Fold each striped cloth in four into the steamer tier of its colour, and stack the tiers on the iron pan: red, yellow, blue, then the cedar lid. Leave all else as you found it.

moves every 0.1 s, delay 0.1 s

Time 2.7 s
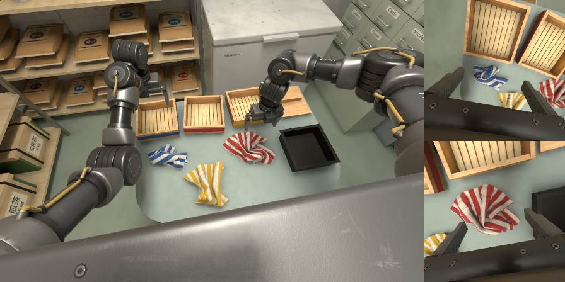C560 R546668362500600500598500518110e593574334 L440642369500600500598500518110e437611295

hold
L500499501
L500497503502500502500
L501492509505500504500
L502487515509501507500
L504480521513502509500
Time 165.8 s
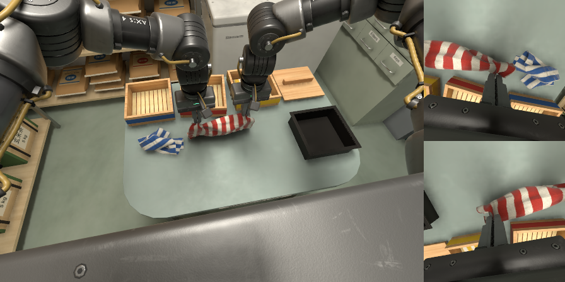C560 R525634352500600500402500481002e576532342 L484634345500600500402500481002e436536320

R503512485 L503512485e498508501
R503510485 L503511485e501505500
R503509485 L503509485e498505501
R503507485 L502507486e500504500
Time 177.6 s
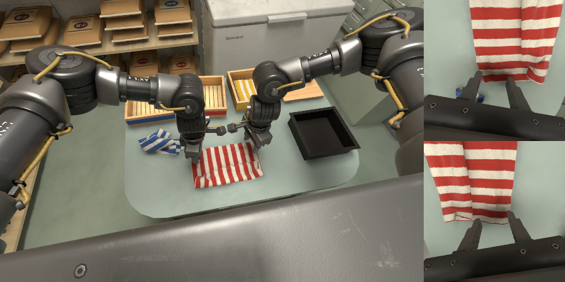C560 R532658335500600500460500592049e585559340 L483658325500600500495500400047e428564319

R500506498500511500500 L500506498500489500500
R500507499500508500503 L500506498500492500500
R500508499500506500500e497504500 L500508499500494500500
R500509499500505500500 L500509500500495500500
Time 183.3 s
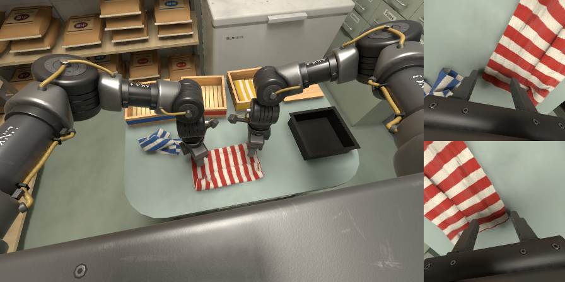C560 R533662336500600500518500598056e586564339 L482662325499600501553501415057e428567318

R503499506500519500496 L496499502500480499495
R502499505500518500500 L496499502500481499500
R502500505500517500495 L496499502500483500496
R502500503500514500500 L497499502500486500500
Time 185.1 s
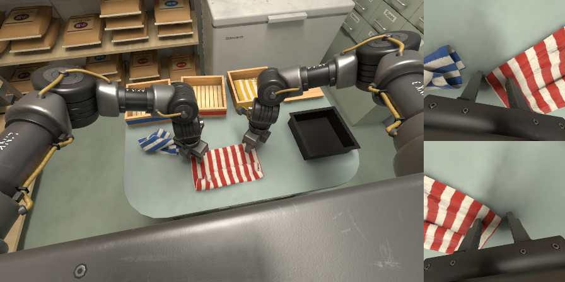C560 R535667339499600499558502581047e588568337 L480667326501600500584499446045e425572317

L500500500
R500501500 L500501500
R500502500 L500502500
R500503500 L500503500
R500503500 L500503500
L500503500
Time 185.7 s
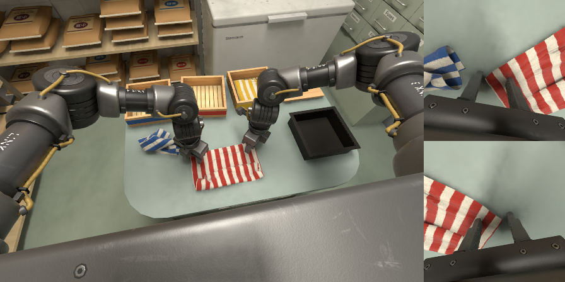C560 R535668339499600499558502582047e588568337 L480668326501600500584499446045e425573316

R500503500
L500503500
R499503499500500500492 L501503499500500500494
R499502498 L502502499
R498502497500500500486 L503502498500500500488
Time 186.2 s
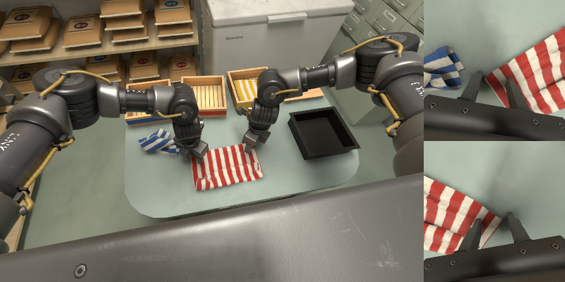C560 R534668339499600498558502582040e588569338 L480668326502600500584498446040e425573317

R498502497 L502502498
R498502497500500499490 L502502498501500501490
R498502496500500499490 L503502497500500501490
R499502497501500500494 L502503498500500501494
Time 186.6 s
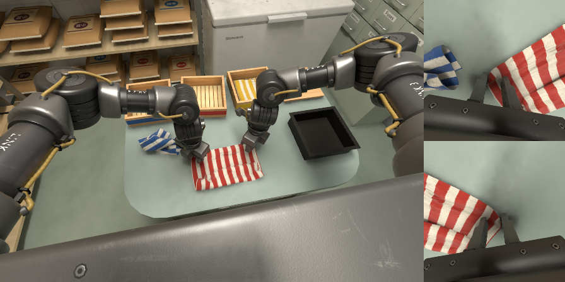C560 R533668338499600498558502581022e587569338 L481668325502600500584499446023e426573317

R499503497500500500500 L503503498
R499502497500500500493 L503502498500500500493
R498502496 L503502497
R499503497500500499496 L502502498500499500496
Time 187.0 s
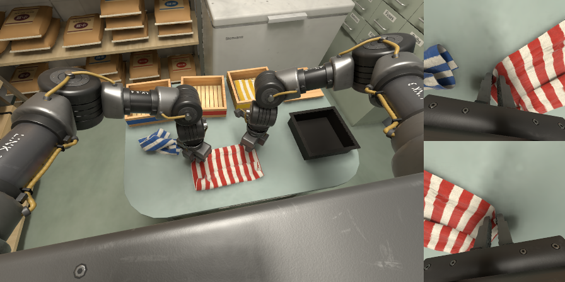C560 R532668336499600499558502582011e587569338 L482668325501600500584499446011e427574317

R498503496 L503503497
R499502497 L503503497500500500495
R499502496500500500495 L503502497
R499502497 L503502497
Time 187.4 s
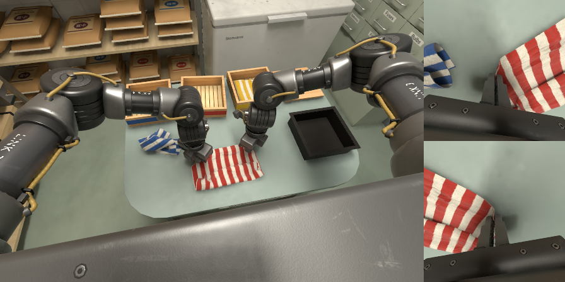C560 R532668335499600499558502582002e586570338 L484668324502600500584499446003e428574317

hold
hold
R500503499
hold
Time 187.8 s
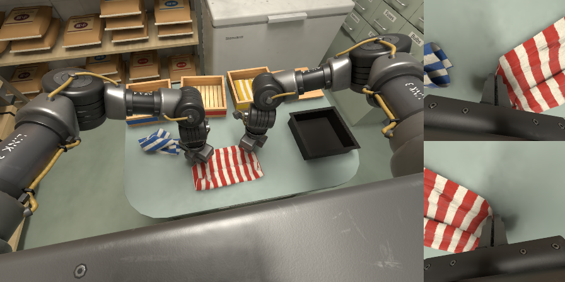C560 R531668335499600499558501581002e586570338 L484668323502600500584499446003e428574317

hold
R500498499 L500498500500500501500
R500493500501500499500 L500493501500500502500
R500487501 L500486503e506483505
R500482502501499499500 L500482503e504477506
R500478501 L499479503500501500500e501475506
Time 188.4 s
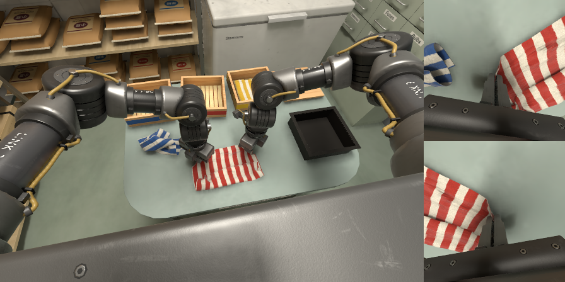C560 R531664335500600500558500581002e585567338 L484664324500600500584500446003e430569318

R500477502 L499477503
R500476502 L499476504499501500500
R500475503e501476504 L500474505499501500500e499477504
R500474503500499500500e499470505 L499475505e501471504
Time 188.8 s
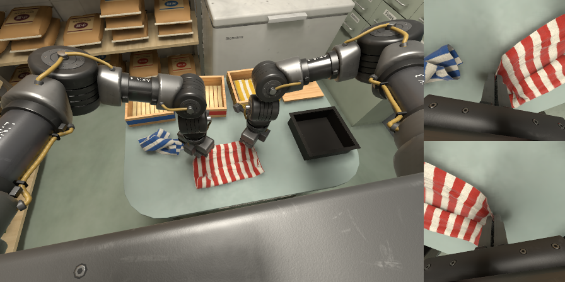C560 R531656336500600500557500582002e586560340 L484656325500600500583500445003e429561319

R500474503e499471504 L500474505500501500500e502470504
R500475503e500478502 L499475504
R500477504e502480501 L499476505
R499478505 L499478506
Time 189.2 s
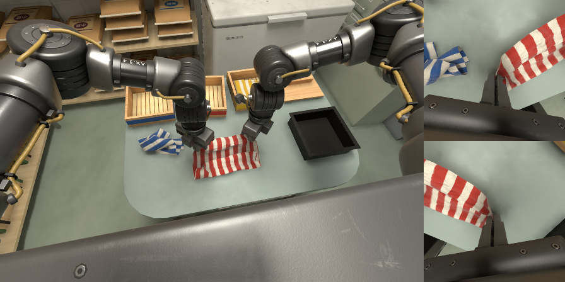C560 R532646337500600500557500582002e586551341 L484646327500600500583500444003e429551321

R499478507e499476501 L499478507500501500500e500477501
R499478508500499500500e498473501 L499478508e501472500
R499476510e498473500 L498476510e502472499
R498476511e499477499 L498476512
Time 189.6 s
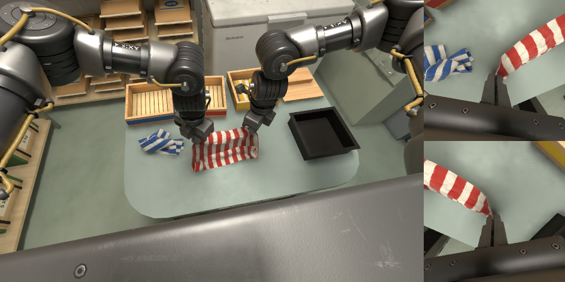C560 R531638339500600500556500583002e586542341 L483638330500600500582500443003e429542320

R498475513 L498476514
R497476514 L497476515
R497476515e497478498 L498476516e502477498
R497476516e495473498 L497475516e504471496
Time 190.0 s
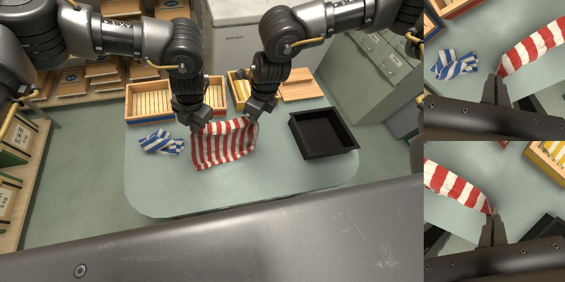C560 R530628344500600500556500583002e586534340 L483629335500600499582500443003e429535320

R497476515e495474497 L497476516e505472496
R497476516500499500500e496479497 L497476516500501500500
R497477516 L498477517
R498478517 L498478516
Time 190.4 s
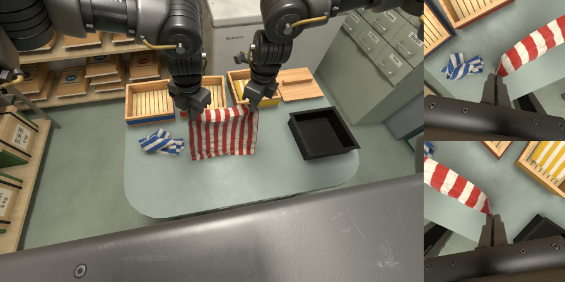C560 R529620350500600500555500583002e584525339 L481620341500600500582500443003e430526319

R498480515 L497480516
R498482514 L497482514
R497482513 L497482513
R497484511e494487498 L498484511
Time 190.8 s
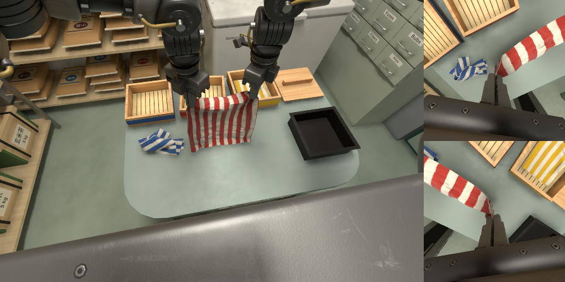C560 R528612356500600500555500583002e583521338 L480612347500600499582500443003e431521317

R498486510e493485497 L499486510
R499489508e494486497 L499489509
R499492506e495488497 L499492507
R499495503 L499495504
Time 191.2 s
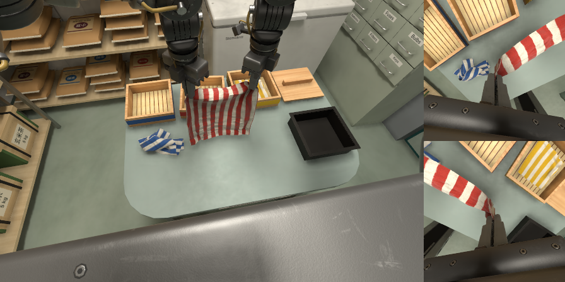C560 R528607360500600500555500583002e581516337 L480607351500600499582500443003e433519317

hold
hold
hold
hold
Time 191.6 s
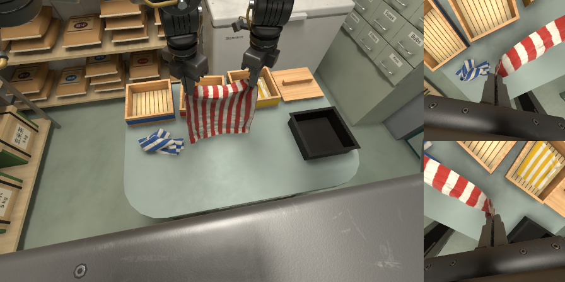C560 R527606360500600500555500583002e580515337 L480606352500600500582500443003e433519317

hold
R500500500
hold
hold
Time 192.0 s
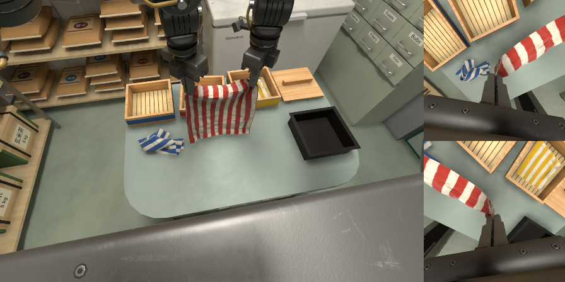C560 R527606360500600500555500583002e580515337 L480606352500600500582500443003e433519317

hold
hold
hold
hold
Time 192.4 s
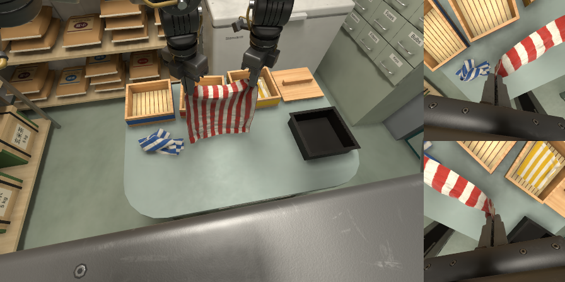C560 R527606360500600500555500583002e580515337 L480606352500600500582500443003e433519317

hold
hold
hold
hold
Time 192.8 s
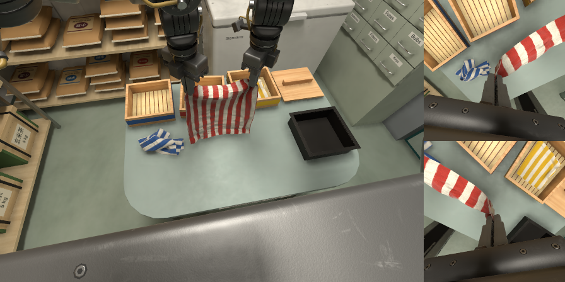C560 R527606360500600500555500583002e580515337 L480606352500600500582500443003e433519317

hold
hold
hold
hold
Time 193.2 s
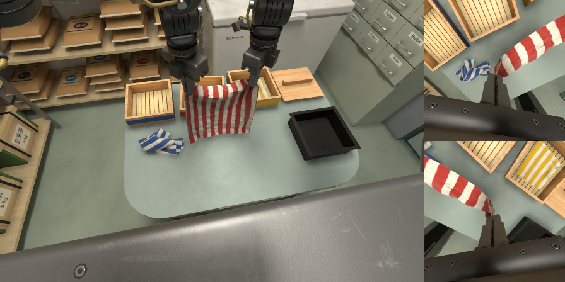C560 R527606360500600500555500583002e580515337 L480606352500600500582500443003e433519317

hold
hold
R500501503 L499501503501501500500
R499502507 L499502506
R499504511 L498504510
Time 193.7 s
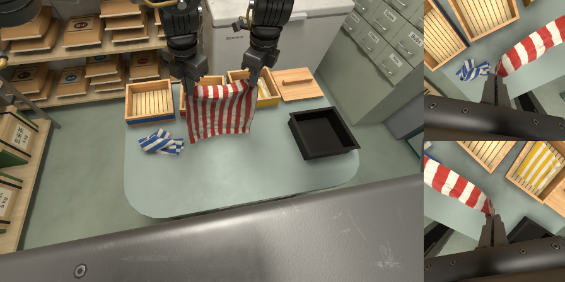C560 R527606361500600500555500583002e580516337 L480606352500600500582500442003e433519317

R498504513 L498505513
R498505515 L497505515
R497505516 L498505516
R498506516 L498505516
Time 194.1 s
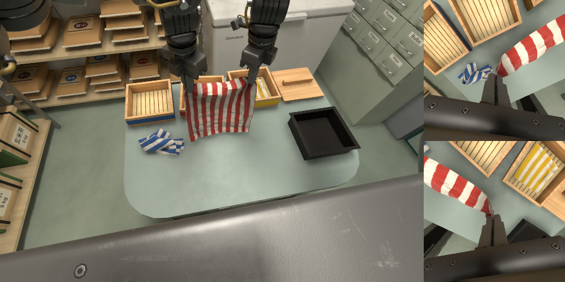C560 R527608366500600500555500583002e577517338 L479608357500600500581500442003e435521317

R498506516 L497506516
R498506515 L498506514
R498506513 L498507512
R498507509 L499507509
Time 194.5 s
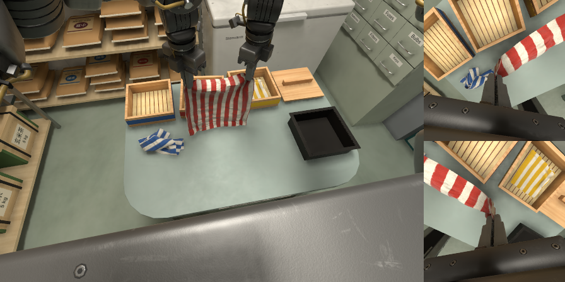C560 R526610372500600500555500583002e573520340 L478610363500600500581500442003e439524318

R499507506 L499507506
R500506501 L500506501
R501506497 L500506497
R501507492 L501507493
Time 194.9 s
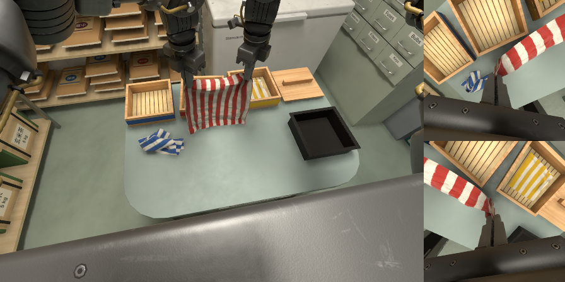C560 R526613374500600500555500583002e573521340 L478613365500600500581500442003e440526318

R501507489 L502508490
R502508487 L502508487
R503508486e506500499 L502508485
R503508485e506500499 L502508485
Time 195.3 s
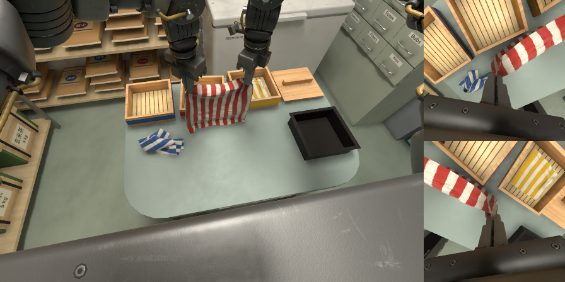C560 R526616370500600500555500583002e575523340 L478616361500600500581500442003e437527319

R503507486 L502508486
R502508486 L503508486
R503508486 L503507486
R503507486 L503507486e496500500
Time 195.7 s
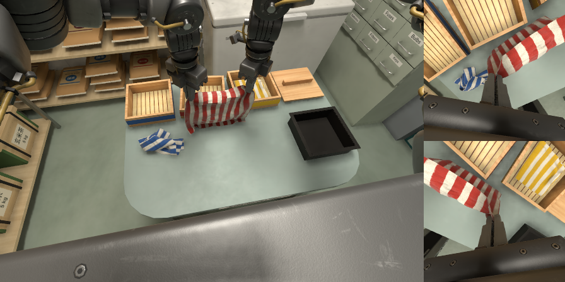C560 R527619365500600500555500583002e578524340 L480619356500600500581500442003e434529319

R503507486 L502507486
R502507485 L502508485
R502507485 L502508485
R502508485 L502508485
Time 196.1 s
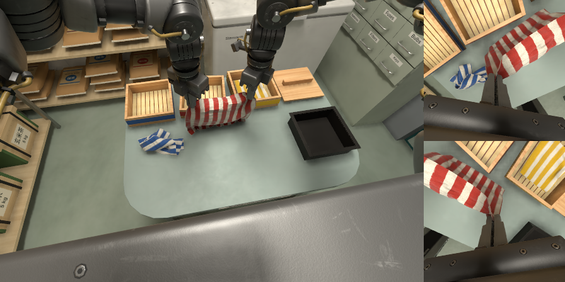C560 R528622359500600500555500583002e580525340 L480622350500600501581500442003e432529319

R503508485 L502507486
R503508485 L503508485
R503508485 L503508485
R503509485 L503509484
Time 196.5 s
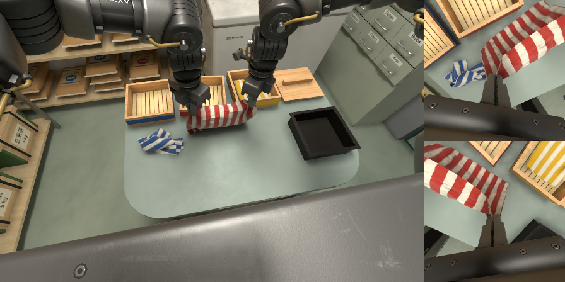C560 R529625354500600500555500583002e582527340 L481625345500600501581500442003e431531319

R503510484 L502510485
R503511484 L503511484
R503511483 L503511483
R503512483 L503512482
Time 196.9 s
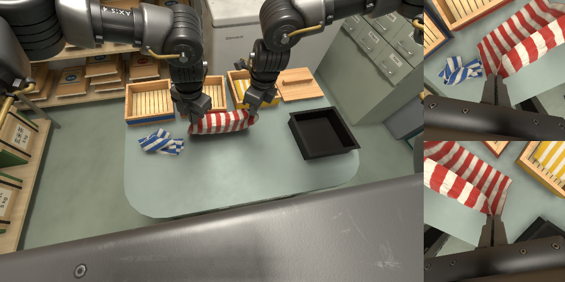C560 R531629348500600500555500583002e584530340 L482629339500600501581500442003e430534320

R503512482e500506501 L503513482
R503513482 L503513482
R503513482 L503513482
R503513482 L503514482
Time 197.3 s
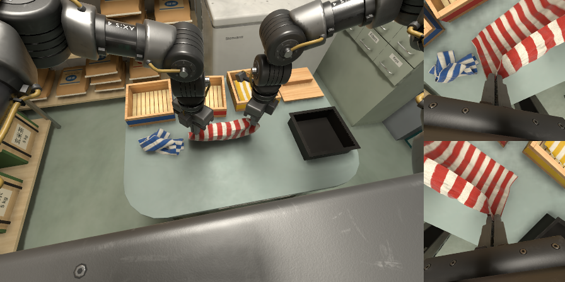C560 R532634341500600500555500583002e584534340 L484634332500600500581500442003e430538320

R504513482 L503513483e505508500
R503512483 L503513483
R503512484 L503512484
R502511485 L503511485
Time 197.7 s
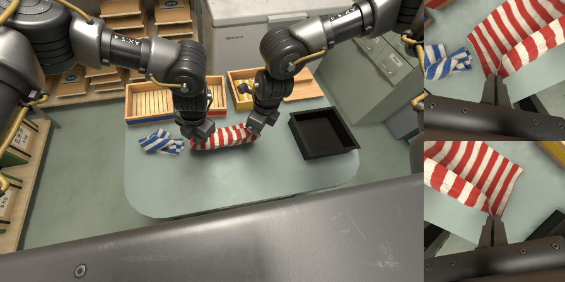C560 R533638335500600500555500583002e584537341 L485638326500600500581500442003e432541320

R502510486 L502510487
R502509488 L502509488
R502508489 L501508489
R502507491 L501506491
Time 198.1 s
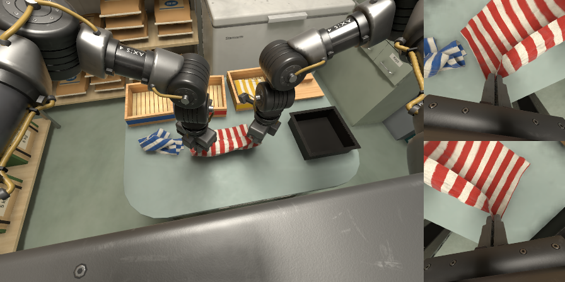C560 R534642330500600500555500583002e584541341 L486642321500600500581500442003e433544321

R501505493 L501505493
L501503496
hold
hold
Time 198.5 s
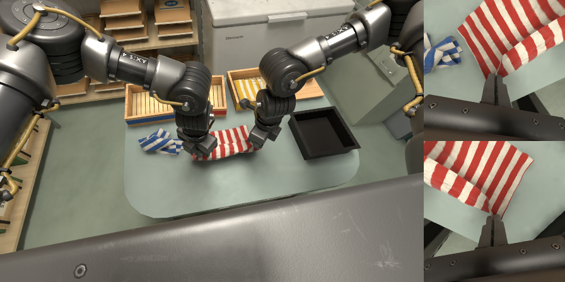C560 R534644328500600500555500583002e584542341 L486644319500600500581500442003e433546321

R500500500
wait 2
R500501503 L499501503
R499502506 L498502506
R498503510e495498501 L498503509
R496504513e496500501 L498503512
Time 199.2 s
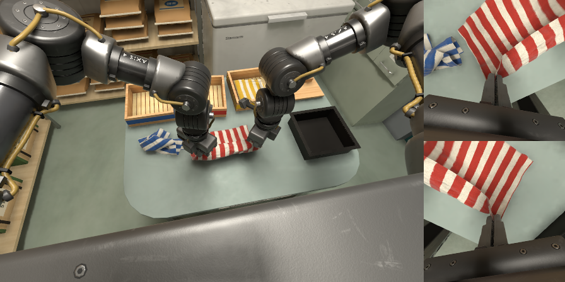C560 R534645329500600500555500583002e584543341 L486645320500600500581500442003e432546321

R496504515e496500501 L497504514500499500500
R496505515 L496505514
R496504515 L497504514
R496506515 L497505513
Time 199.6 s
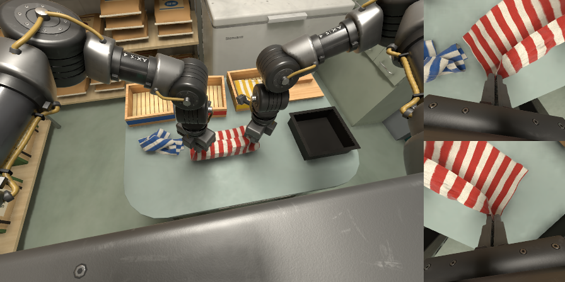C560 R533647335500600500555500583002e583543342 L485647326500600500582500443003e432547321

R496506514 L497505513500499500500
R497506513 L497506512
R497507513 L497507512
R497508513500499500500 L498507512
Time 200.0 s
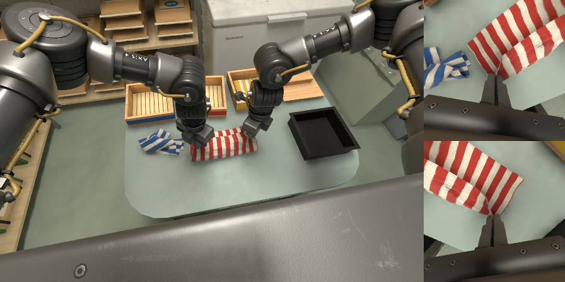C560 R531649340500600500555500583002e582545342 L483649330500600500582500443003e432549321

R497508513 L498508512
R497508513 L498508512500499500500
R497509512 L497509512
R497509512500499500500 L497509511
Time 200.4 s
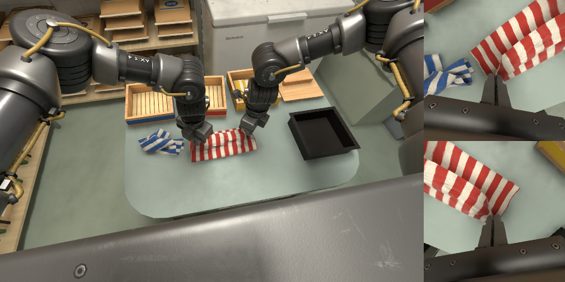C560 R530652345500600500554500584002e580547342 L483652335500600500583500444003e433551320

R497509511 L497510510
R498509511 L498509509e504505500
R498510509 L498509509501499500500e504505500
R498511509 L498510509e505505500
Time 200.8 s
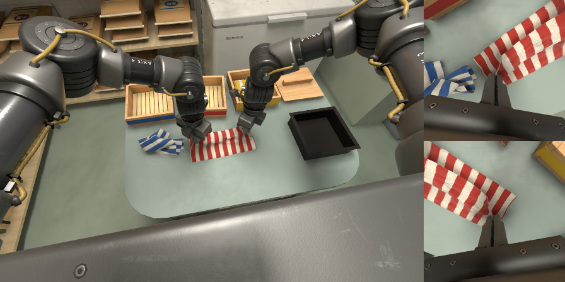C560 R529656349500600499554500584002e578550343 L482656339500600500583500444003e434553320

R498511508 L498511508
R498512509 L498512508500499500500
R498512508 L498512507
R498512508 L498513507
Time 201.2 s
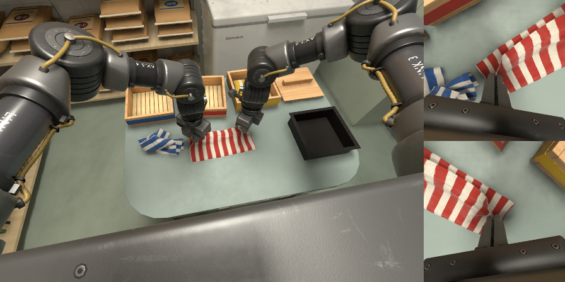C560 R528660353500600499554501584002e576553343 L481660342500600500584500445003e435556320

R498511507 L498511507
R498510506 L499510506
R498508504 L499508504
R499506503e494502501 L499507503500499500500
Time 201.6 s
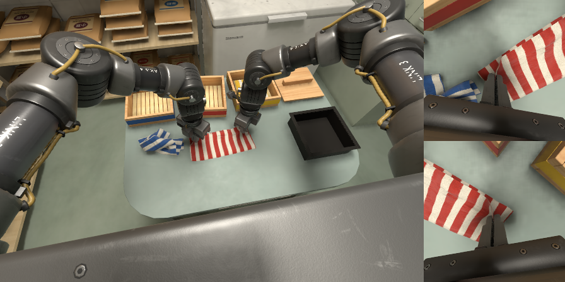C560 R528664355500600499554500584002e574556343 L481664344500600500584500445003e437560319

R499503502
hold
R500500500
hold
hold
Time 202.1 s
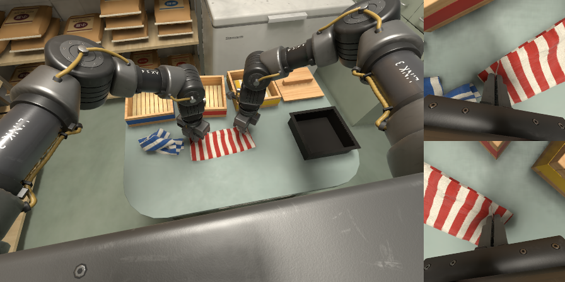C560 R528665356500600500554500584002e573556343 L480665345500600500584500446003e437560319

R501500502500500500510 L498500501500500500510
R502501503500500500517 L497501502500500500517
R503501505 L495501503
R503501504500500500509 L495501503500500500515
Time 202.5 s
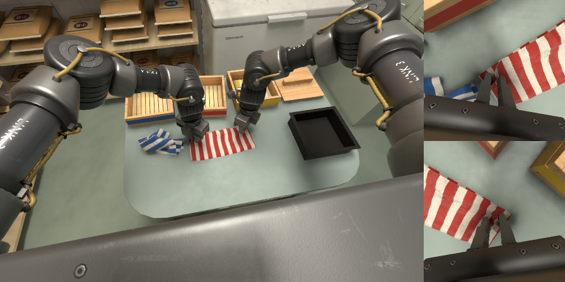C560 R528665357500600500554500584019e573556343 L479665345500600500584500446020e436560319

R503500505 L495500503
R503501504e503504499 L496500503
Re503505499
R501500501 L498500501
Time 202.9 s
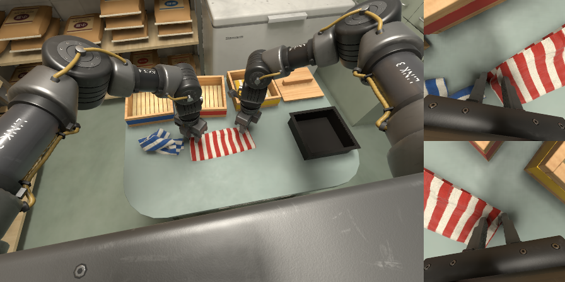C560 R529666358500600499554500584028e574557343 L478666346500600500584500446028e436561319

R501499503 L498500502
R503498505e504502499 L495498503
R505497508e505502499 L492497505
R506496509 L491497505
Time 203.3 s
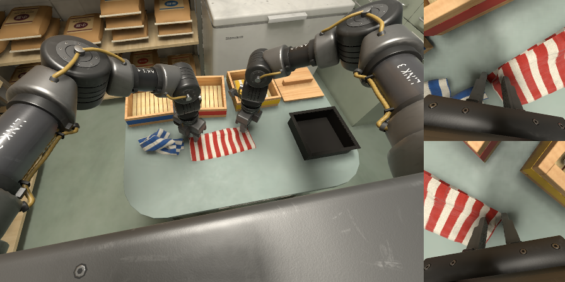C560 R530665360500600500554500584028e575558342 L476665347500600500584500446028e434560320

R506496509 L491496506
R505495508 L492495506
R504492507500501500500 L493492505
R504489506500502500500 L494490504
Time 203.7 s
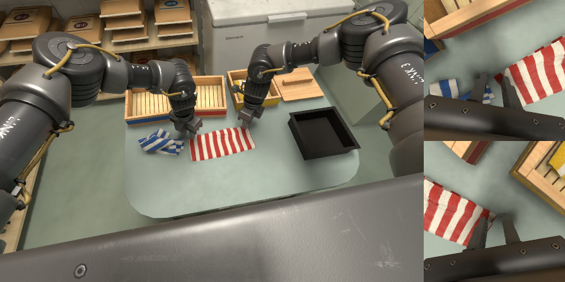C560 R532663363500600499554501584028e576557342 L473663350500600500584500446028e432559320

R503486505500504499500 L495488504
R503484504500506499503 L495486504
R502484504501508500500 L495484503
R502486502500508500500 L494484501500500500506e493485501
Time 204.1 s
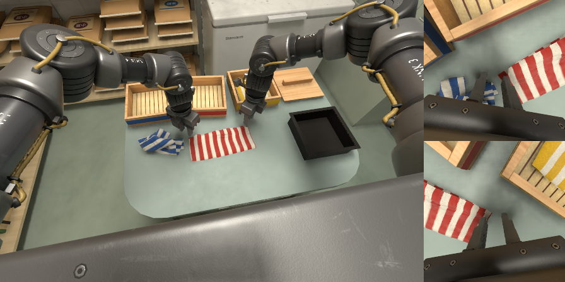C560 R534658365500600500560500580031e578553342 L471658351500600500584500446028e430555320

R501490500500509500500 L493485499
R500493497500510500500 L492486498500501500510
R500495494500511500500 L488487497
R499496491500512500503 L486486497500502500504
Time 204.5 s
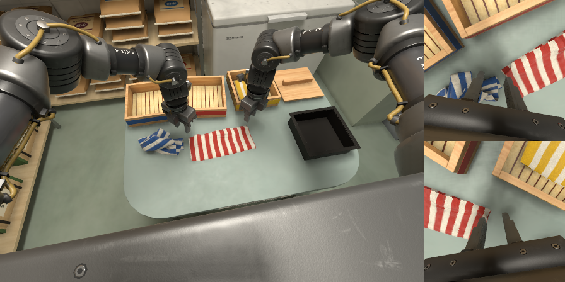C560 R534655364500600500570500572031e580552342 L468653351500600500584500445038e426550320

R498496489500513500500 L483485496500503500500
R499496487500515500500 L482486495499504500505
R499496486500515500500 L481486495499504500500
R499497486500515500503e504499499 L480487495500503500504
